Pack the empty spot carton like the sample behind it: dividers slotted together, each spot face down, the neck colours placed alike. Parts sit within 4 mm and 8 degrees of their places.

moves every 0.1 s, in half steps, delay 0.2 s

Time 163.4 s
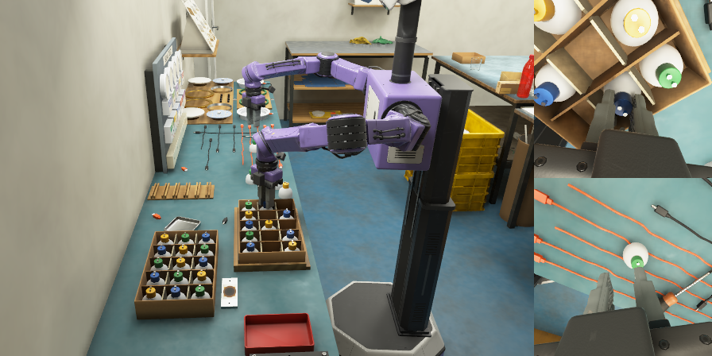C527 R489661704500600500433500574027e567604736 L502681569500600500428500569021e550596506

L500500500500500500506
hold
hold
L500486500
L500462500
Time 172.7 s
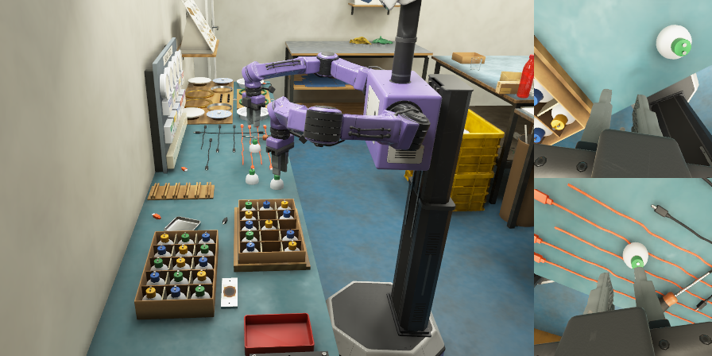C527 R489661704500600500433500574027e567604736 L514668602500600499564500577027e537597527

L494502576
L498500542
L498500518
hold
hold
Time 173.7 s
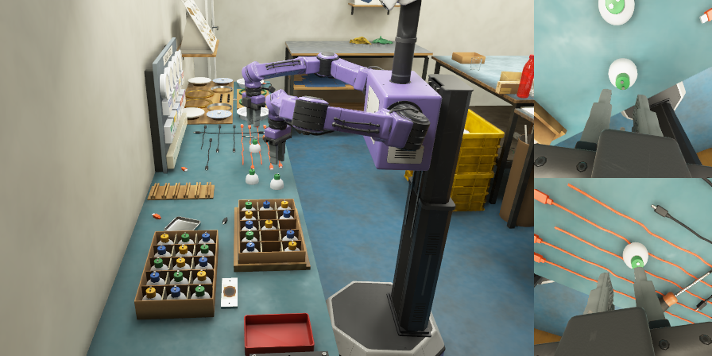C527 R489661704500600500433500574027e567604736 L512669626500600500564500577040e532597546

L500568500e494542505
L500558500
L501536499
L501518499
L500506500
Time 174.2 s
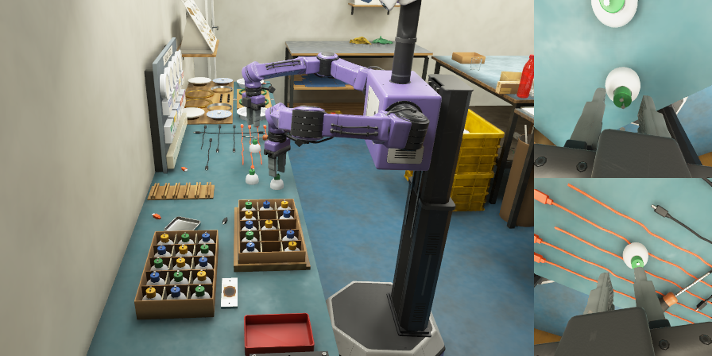C527 R489661704500600500433500574027e567604736 L512681626500600500564500577040e530604547

hold
hold
hold
L500500500500500500477
hold
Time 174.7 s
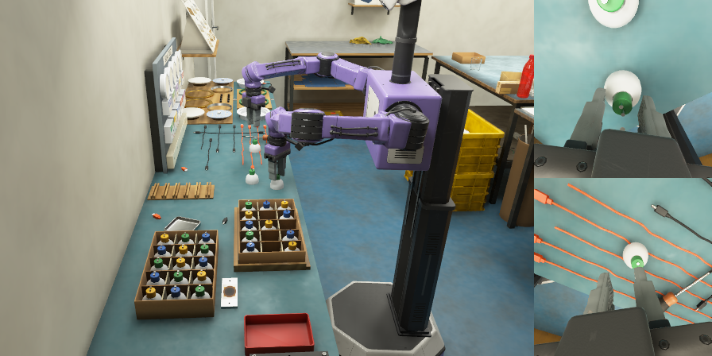C527 R489661704500600500433500574027e567604736 L512684626500600500564500577040e530606547

hold
hold
L501486499500504500500
L501462499500510500500
L500426497500518500500e505466487
L500394492500528500500e508454482
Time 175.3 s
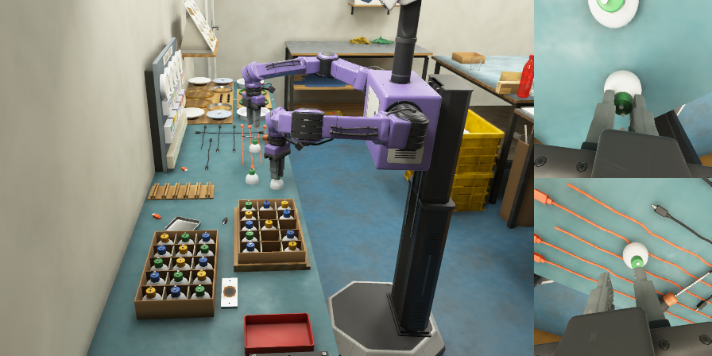C527 R489661704500600500433500574027e567604736 L512684626500600500564500577021e530605547

L499392466500536500500e513454458
L497414426500540500500e520468424
L495446388500542500500e530486391
L494474364499540499500e538508376
L492490352499540499500e548516372
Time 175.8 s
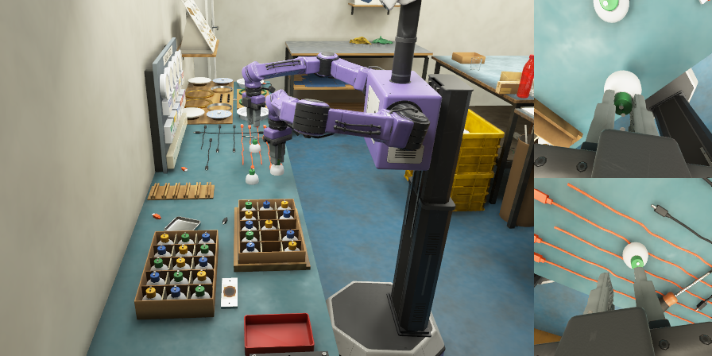C527 R489661704500600500433500574027e567604736 L512666621499600500577500564021e532598540

L492498350499538499500e557524374
L492500350497538500500e567524378
L493502348497538500500e574526388
L493502348497538500500e582526394
L493502348499538499500e589526402
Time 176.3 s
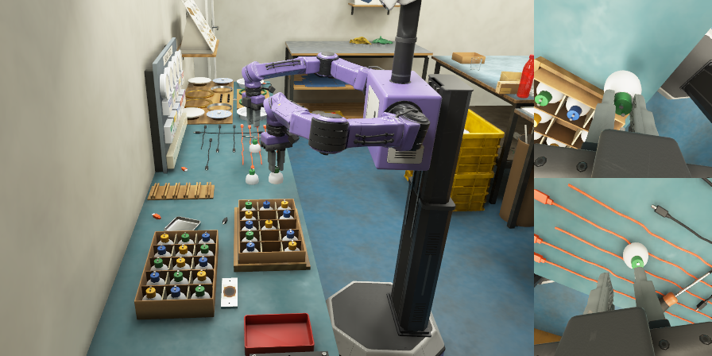C527 R489661704500600500433500574027e567604736 L510663593500600501592500540021e542600515

L493502348499538499500
L493502348499538499500
L493502348499538499500
L493502348500538500500
L495502347499538501500
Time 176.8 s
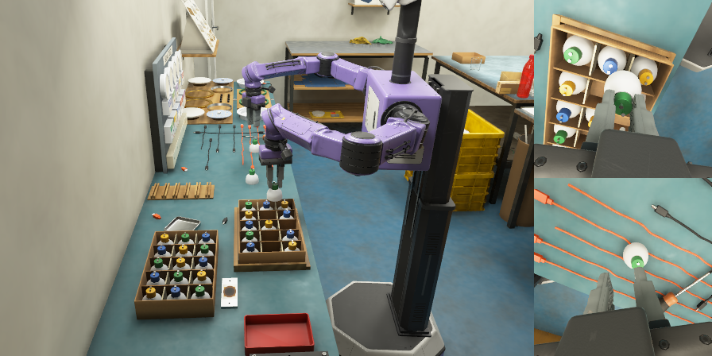C527 R489661704500600500433500574027e567604736 L509663563500600501599500514021e559605496

L495502347499538501500
L495504350497538500500
L493510351499538499500
L493516365499536499500
L495520385500530500500
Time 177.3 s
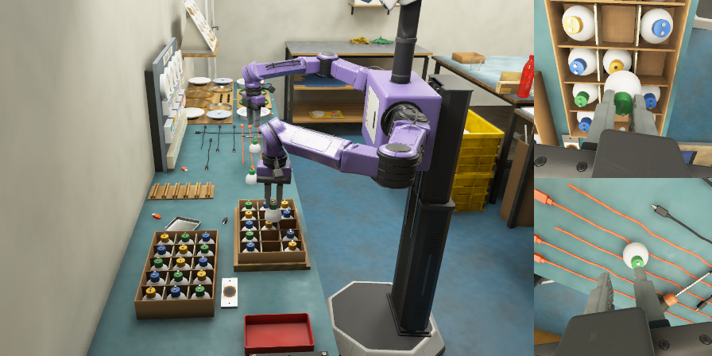C527 R489661704500600500433500574027e567604736 L507663533500600501599501488021e577608486

L496520419499522501500
L498512453
hold
L500500494
hold
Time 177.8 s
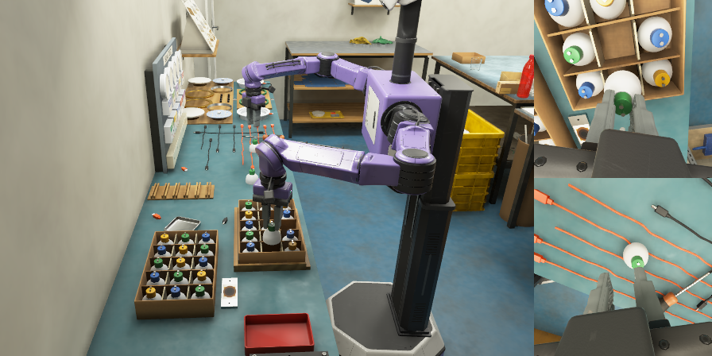C527 R489661704500600500433500574027e567604736 L506666511500600500595500469021e585610483

hold
L500514500
L500528500
L500540500
L499544501
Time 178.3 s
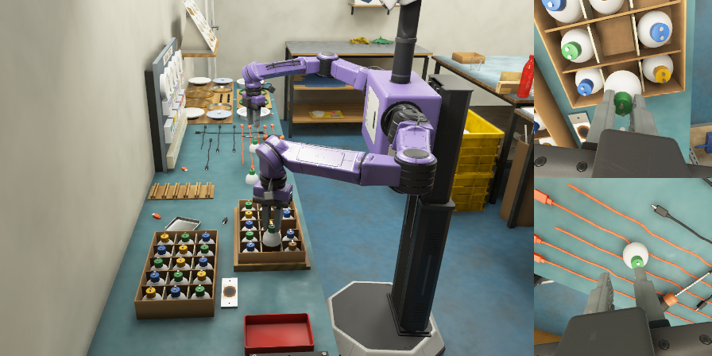C527 R489661704500600500433500574027e567604736 L506667511500600500595500468021e585610483

L499548501
L499552501
L500548500
L500540500
L501526501
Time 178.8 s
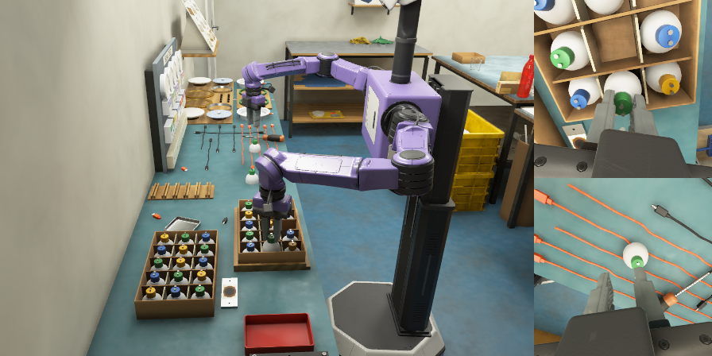C527 R489661704500600500433500574027e567604736 L506676511500600500595500468021e584611483

hold
hold
hold
L500500500500500500510
L500500500500500500506
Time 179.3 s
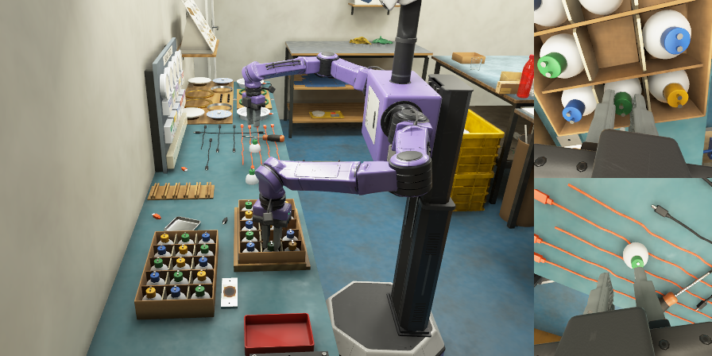C527 R489661704500600500433500574027e567604736 L506681511500600500595500468021e584612484

hold
hold
L500496500
L500476500
L498452504
L496432525
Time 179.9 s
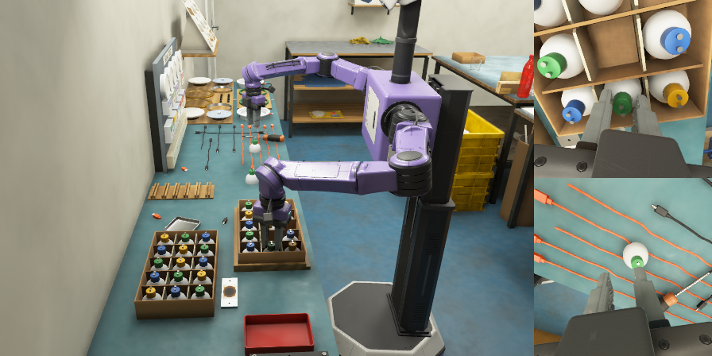C527 R489661704500600500433500574027e567604736 L506681511500600500595500468027e584612484

L494424555
Re501500501 L489440589e460494513
L484466615e438498519
L482488631
L480498638
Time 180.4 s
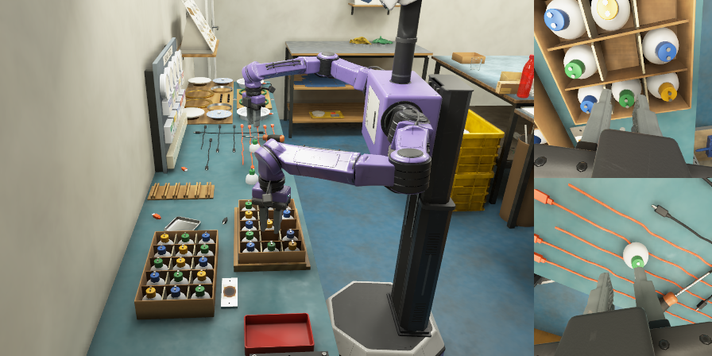C527 R489661704500600500433500574027e567604736 L505671516499600500595501468027e582610484

L482500639
L483500641
L483500641e411494557
L483500641e410492567
L482500639e414494572
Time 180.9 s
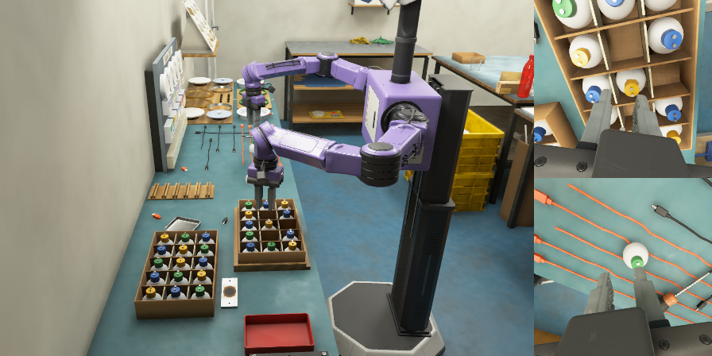C527 R489661704500600500433500574027e567604736 L501668545500600500595500468027e565609491

L482498639e415490581
L483500641e419492589
L484500639e424496595
L483500638e431498599
L482500639e436496608
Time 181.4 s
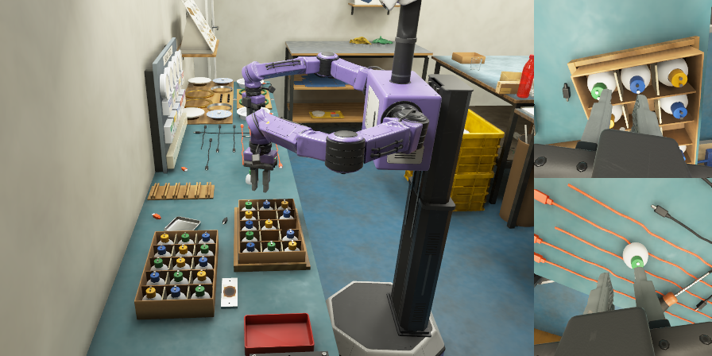C527 R489661704500600500433500574027e567604736 L497668573500600500595500468027e548607506

L482500639e445496611
L482500639e450502620
L482500639
L482500639
L482500639e478504632
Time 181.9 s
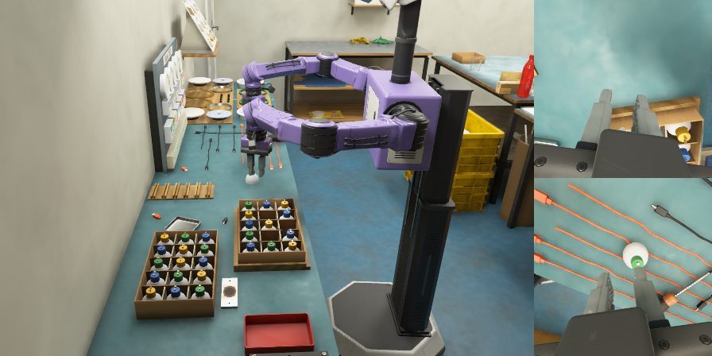C527 R489661704500600500433500574027e567604736 L494668601500600499595500468027e535606528

L482500634e488508631
L484500615e495514619
L488500593e503508595
L492500556
L496500528
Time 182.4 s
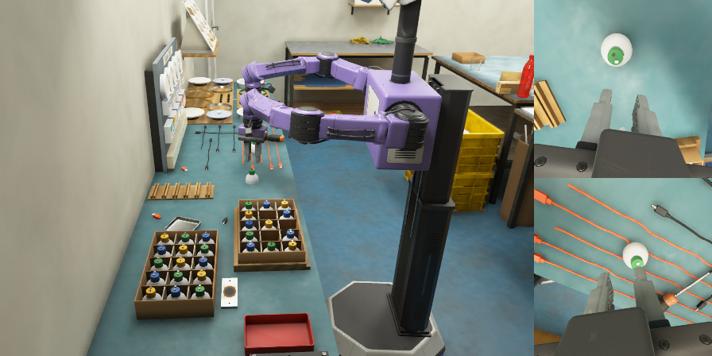C527 R489661704500600500433500574027e567604736 L490668628500600499595500468027e530607555

hold
L499500501
hold
hold
L499518499500500500513
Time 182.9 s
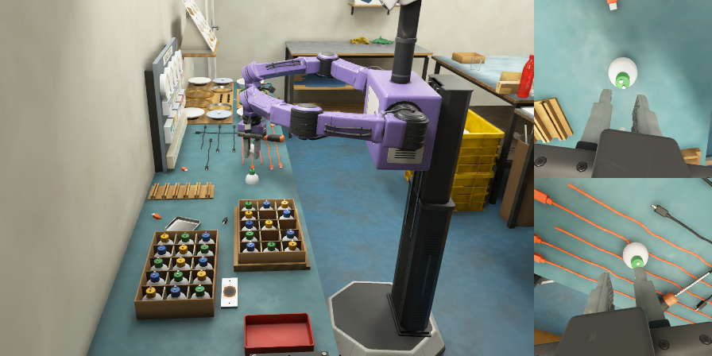C527 R489661704500600500433500574027e567604736 L489668636500600500595500468027e530608563

L500536500
L500558500
L500570500
L500570500e501540504
L500558500
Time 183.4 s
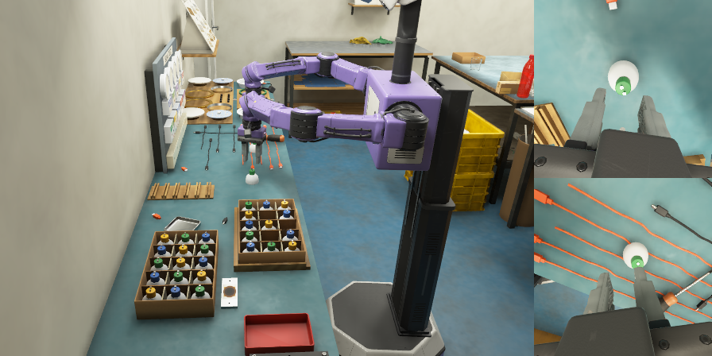C527 R489661704500600500433500574027e567604736 L489674636500600500595500468040e530610563

L500538500
hold
hold
hold
hold
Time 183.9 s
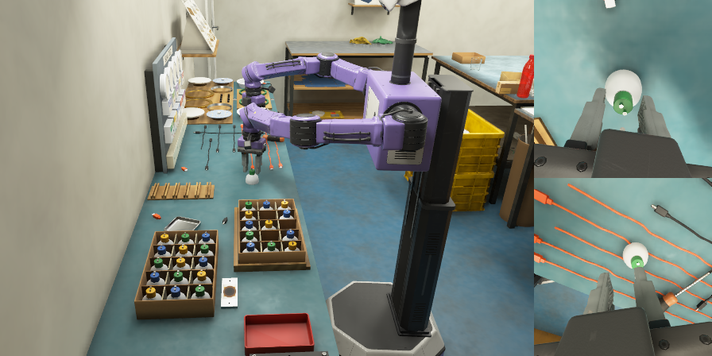C527 R489661704500600500433500574027e567604736 L489684636500600500595500468040e531616564

L500500500500500500477
hold
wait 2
L501486499
L501464499
L500434497
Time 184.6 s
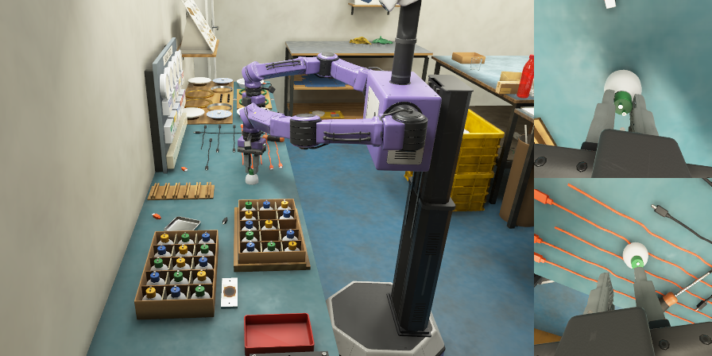C527 R489661704500600500433500574027e567604736 L489684636500600500595500468021e531616564

L502404496e499454487
L504396475500502500500
L511410441501504499500
L518440404501506499500e498466398
L522466379500508497500e506484374
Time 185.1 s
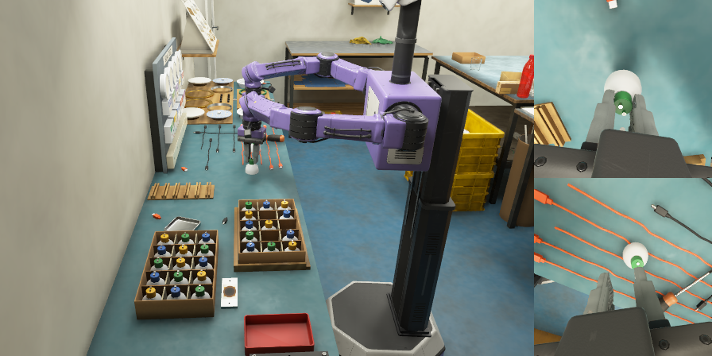C527 R489661704500600500433500574027e567604736 L489671635499600500595501468021e530609562

L524486366499510499500
L525496362499510499500
L525500362499510499500e535502370
L525502362499508499500e542508377
L524502361499510499500
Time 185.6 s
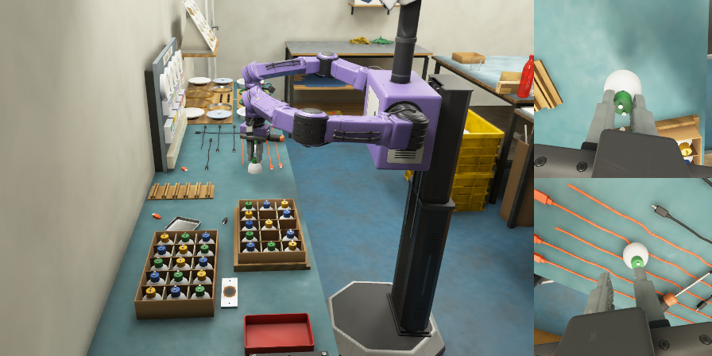C527 R489661704500600500433500574027e567604736 L493663613499600501593501463021e532604538

L525502359499510499500
L525502359499510499500
L525502359499508499500e575512395
L525506362499508499500e580520401
L524512364499510499500
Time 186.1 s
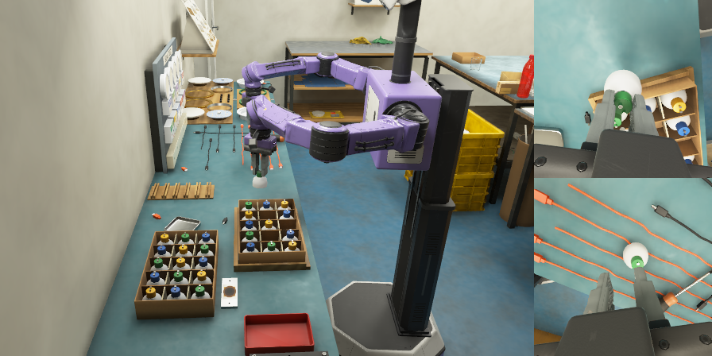C527 R489661704500600500433500574027e567604736 L497663588499600501591501458021e542605514

L523518375499510499500
L520522395
L514520427499504499500
L507512458
L504506483500502500500
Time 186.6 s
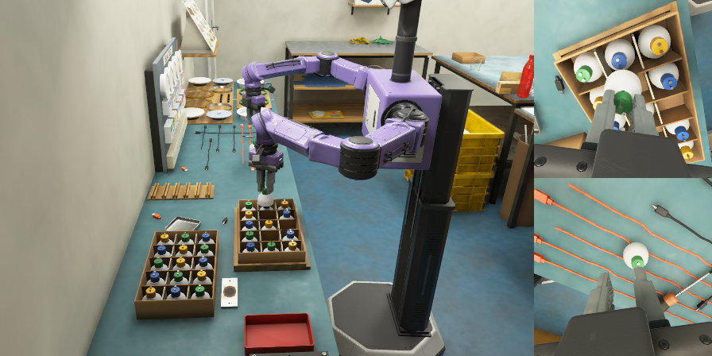C527 R489661704500600500433500574027e567603736 L502665559500600501587500452021e558608496

hold
L501500499
hold
L501502499
L501514501
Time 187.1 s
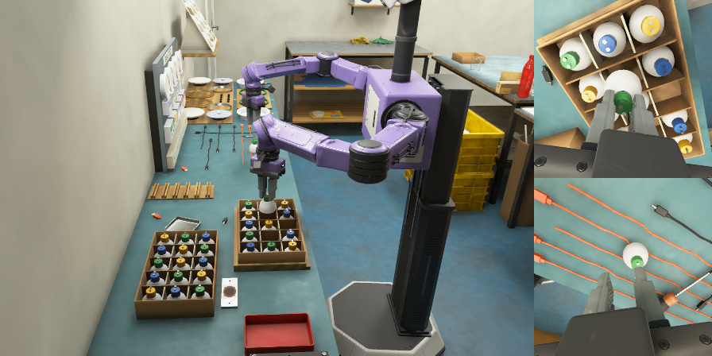C527 R489661704500600500433500574027e567603736 L503667554500600500587500450021e562609494

L503528500
L503538500
L501542499
L500546500
L500552500e497522503
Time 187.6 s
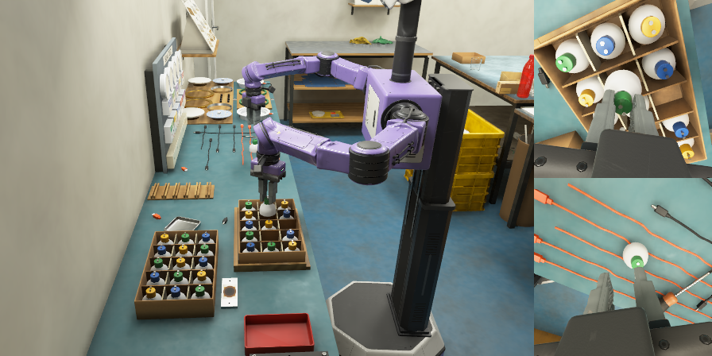C527 R489661704500600500433500574027e567603736 L503669554500600500587500450021e562610494

L500550500e497522503
L500540500e497518503
L500524500e499510501
L500512500
hold
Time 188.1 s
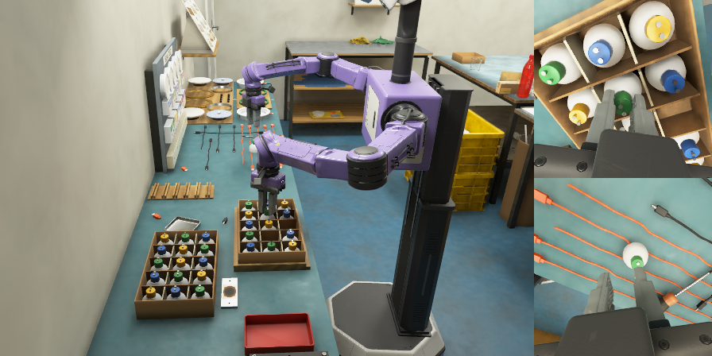C527 R489661704500600500433500574027e567604736 L503679554500600500587500450021e561613494

hold
hold
R500500500500500500503 L500500500500500500510
L500500500500500500506
hold
hold
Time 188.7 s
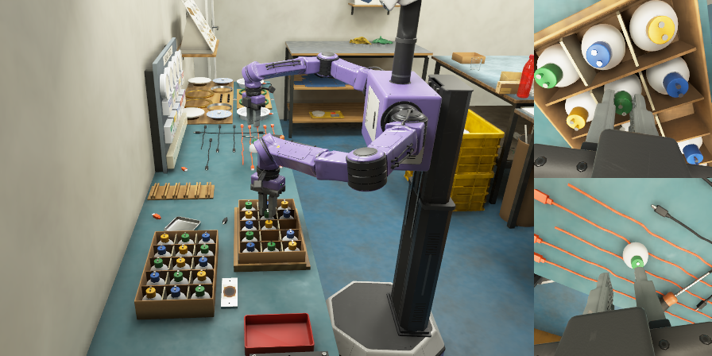C527 R489661704500600500433500574030e567604736 L503681554500600500587500450029e561614494

R502508509 L500488500
R503520524 L500470500
R506534538 L500442500
R507540548 L501416501
R507536543 L501406501
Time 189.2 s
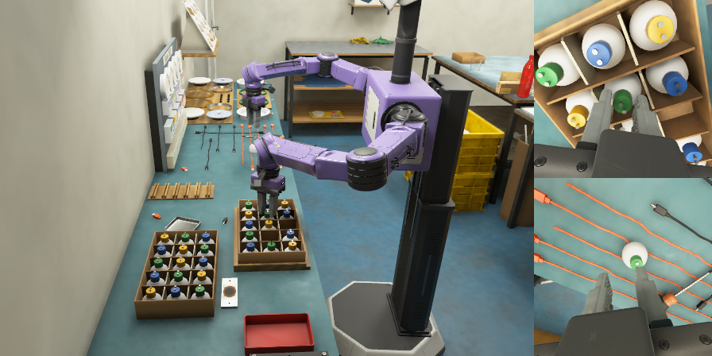C527 R489662705500600500433500574030e567604736 L503680554500600500587500450027e561613494

L501412501
L500434500e499484501
L499462499
L500484497
hold
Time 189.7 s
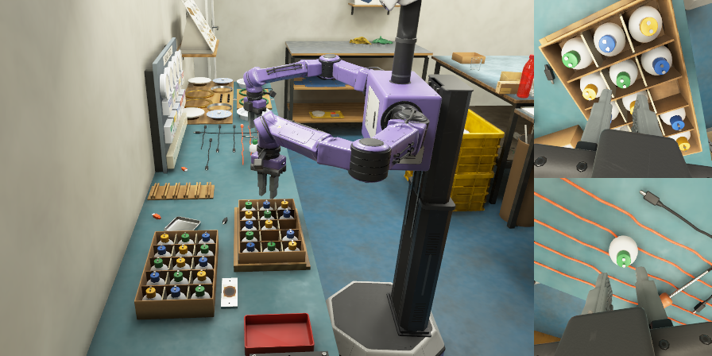C527 R490668712500600500433500574030e570606738 L503665554500600500587501450027e562608494

hold
hold
R499518501500500500510
R499538501
R499560501
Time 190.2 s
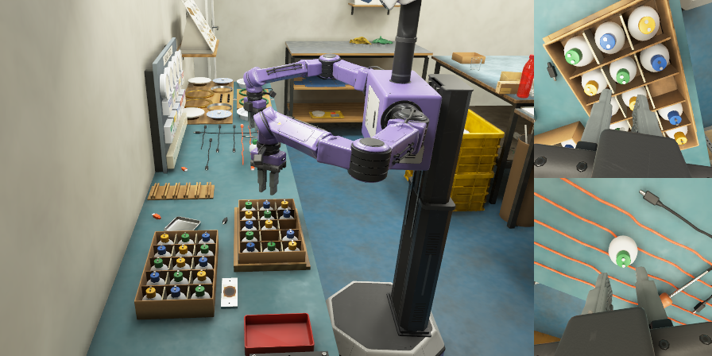C527 R490668712500600500433500574030e570606738 L503661554500600500587500450027e562608494

R499570501e493530498
R500568500
R500558500
R500536500
R501518499
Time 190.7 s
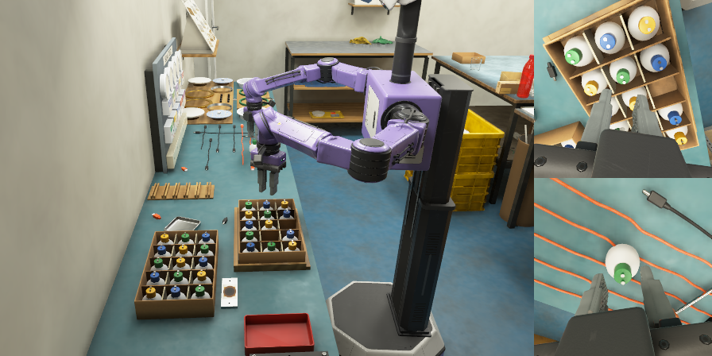C527 R490680712500600500433500574040e569610738 L503661554500600500587500450027e562608494

hold
hold
hold
R500500500500500500477
hold
hold
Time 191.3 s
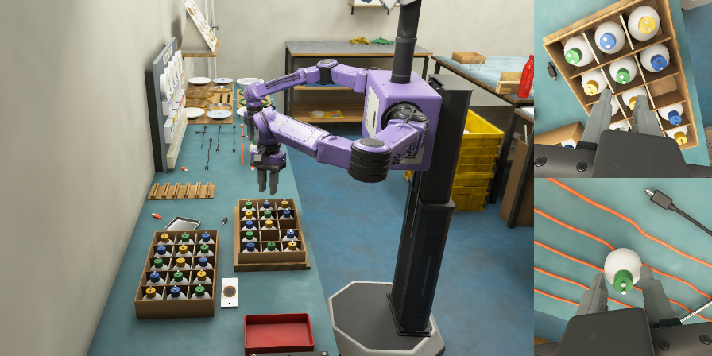C527 R490684712500600500433500574040e568612738 L503661554500600500587500450027e562608494

hold
R500496500 L500500497
R500476500 L501500480
R500450500 L502498458
R500414497 L504498425
R502392487499502499500 L505498400
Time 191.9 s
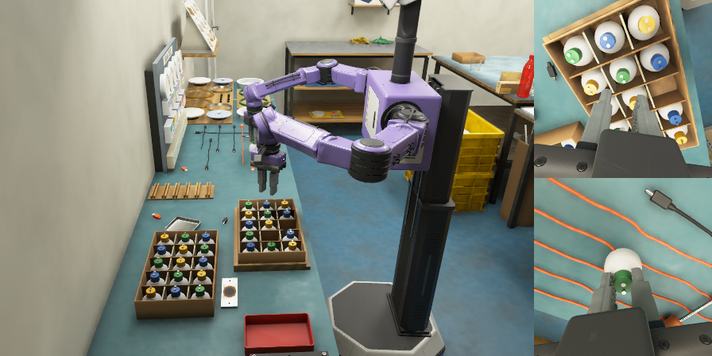C527 R490684712500600500433500574021e568611738 L503661554500600500587500450027e562608493

R503400459499512499500 L506500383
R504424428500526500500e486470488 L506500380
R504456395500538500500e471478478 L506502394
R505476373500544500500e460480469 L503500415
R507490363499546499500e452478460 L502500446
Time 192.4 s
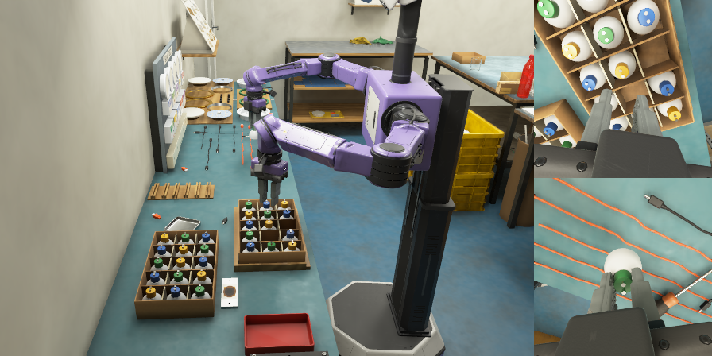C527 R490666707500600500437500578021e568605737 L504661535500600501587501450027e574609487

R507496360500548500500e448476453
R509498359500550500500e447474446
R509498359500550500500e443478438
R507496357499550501500
R507498357497548500500
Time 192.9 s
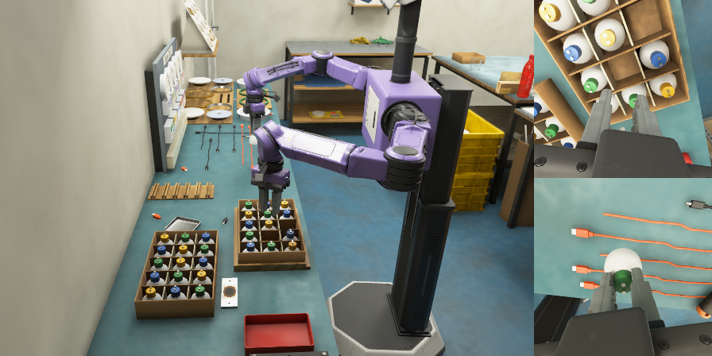C527 R491663683500600500462500592021e559600729 L505661524500600501587500450027e579609485

R507498357497548500500e447476419
R506498359500550500500e448476409
R506498359500550500500e453480405
R507498360500550500500
R509496359499548501500
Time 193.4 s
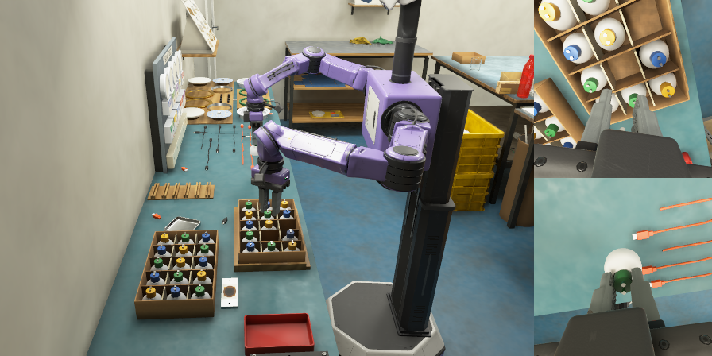C527 R492662652500600500499500600021e548595714 L505661524500600500587500450027e579609485

R507496357499548501500e469482387
R507496357499548501500e475488382
R507498357499550501500e481494376
R507498360499548501500e489498376
R507498363499548501500e497502372
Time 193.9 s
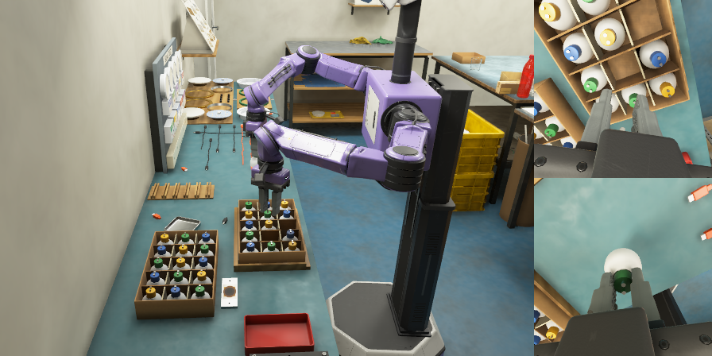C527 R494662623500600500533500595021e540591691 L504661524500600500587500450027e579609485

R506498380499540501500e504506390
R505498403499534501500e507508407
R504498439
hold
L501500501
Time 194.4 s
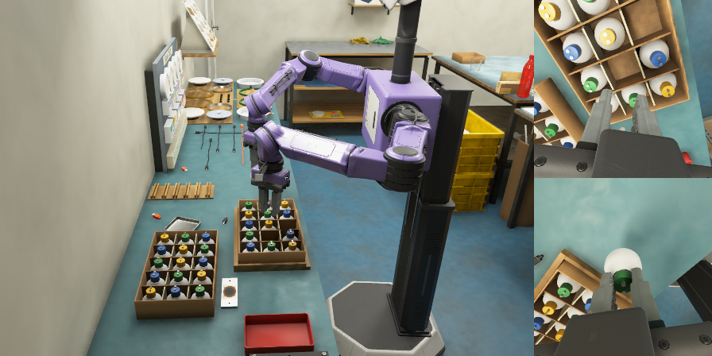C527 R495661597500600500560500580021e539591667 L504661523500600500587500450027e579609485

hold
hold
hold
B500500498
B500500493
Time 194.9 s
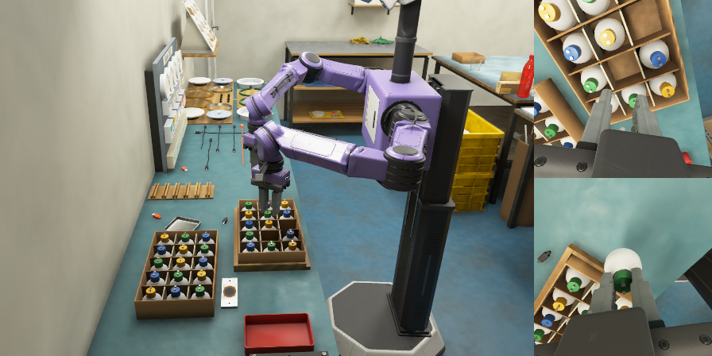C527 R495661594500600500563500577021e540591664 L505661524500600500587500450027e579609485

B500500486
B500500478
B500500471
L498500504 B500500464
R500500503500502500500 B500500458
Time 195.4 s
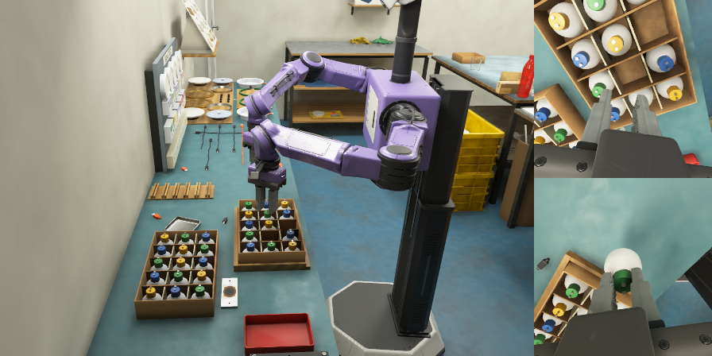C527 R495661598500600500566500575021e541591667 L501661528500600501585500447027e575609487

B500500451
B500500445
R500498503 B500500440
L500498503 B500500435
B500500430
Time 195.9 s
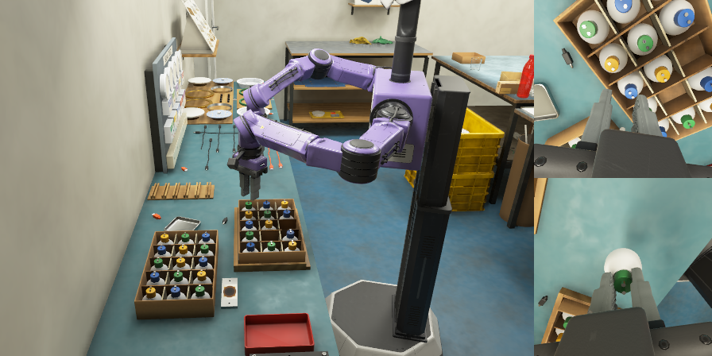C527 R494661620500600500578500562021e551591679 L488661549500600501575500434027e554609497

B500500426
R501500501 B500500423
R501500501 B500500420
B500500418
B500500416
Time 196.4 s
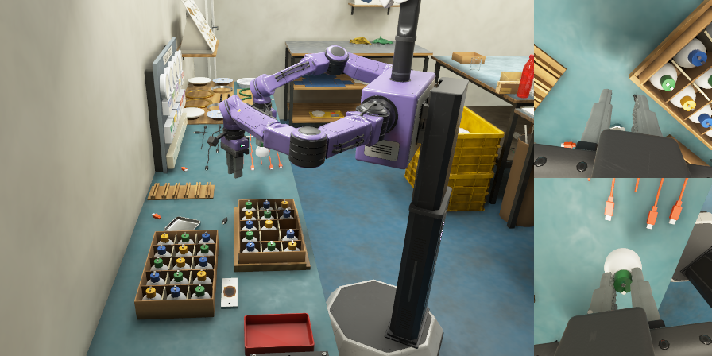C527 R498661650500600500591500542021e571591696 L477661583500600501558500418027e525609519

B500500415
L501500501 B500500415
B500500415
B500500416
B500500418
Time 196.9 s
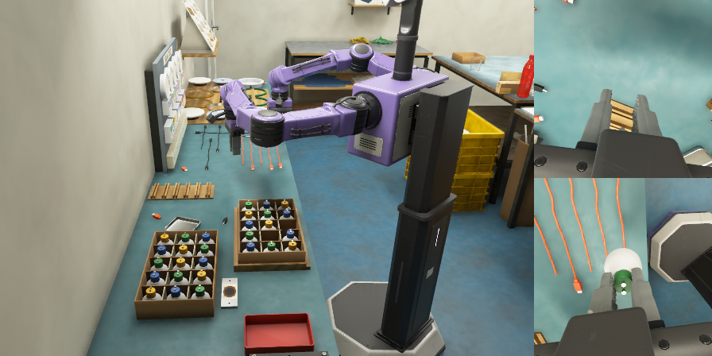C527 R518661690500600500600500509021e599591708 L475661634500600500527500404027e500609554

B500500421
B500500424
B500500427
B500500431
B500500436
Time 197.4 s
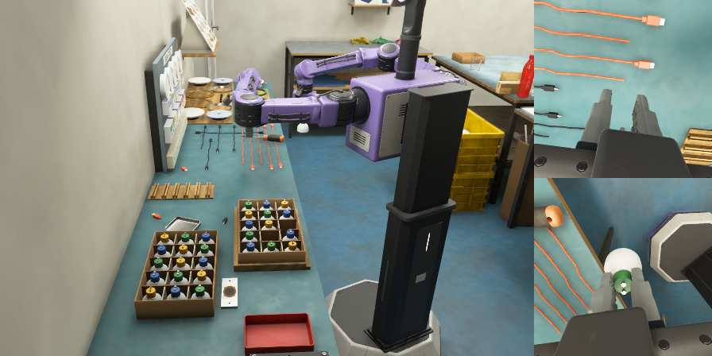C527 R545661718500600500598500479021e628591711 L488661678500600500497500400027e488609594

L499498499 B500500442
B500500447
B500500453
L500500497 B500500460
R499498499 L500500497 B500500467
